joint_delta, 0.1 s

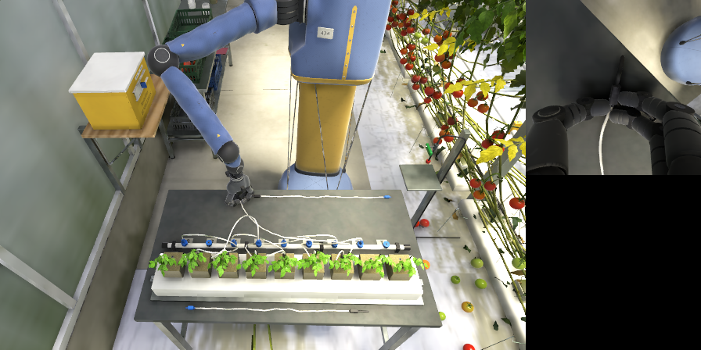R joints 82 52 -122 104 -53 -14 3, 632 -376 781, 0 0 -100, -72 70 0, 3, tips 0 -15 157, 15 15 159, -15 5 159. Torso joints 858. Base. Camera 1507 -84 2056, -63 -13 -77, -15 99 -4

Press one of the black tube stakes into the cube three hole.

R506503503508491500506497t500505498i500495499m500498498 B500500500
